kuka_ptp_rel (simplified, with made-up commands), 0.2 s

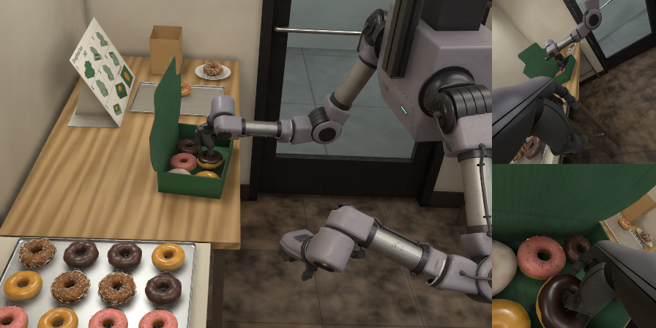R joints 16 7 80 -19 -84 64, 512 -393 883, -6 13 -99, 41 -90 -14, 15, tips 15 25 124, 22 66 125, 5 44 66, -12 41 59, -27 39 54. L joints -7 46 126 86 -78 -52, 360 261 1004, 3 -17 -98, -16 97 -17, 30, tips 15 -16 124, 23 -77 126, 5 -44 74, -11 -40 66, -27 -37 60. Torso joints 559. Base. Camera 682 1144 1922, -16 -81 -57, -99 16 5

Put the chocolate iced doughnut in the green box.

R: PTP_REL {A1 -0.15, A2 -0.22, A3 -2.79, A4 -0.36, A5 2.75, A6 1.06}
R: GRIP(0.3)
R: SET_thumb({thumb_x -0.8, thumb_y -1.8, thumb_z 0.7})
R: SET_index({index_x -0.2, index_y 2.2, index_z 0.6})
L: GRIP(29.4)
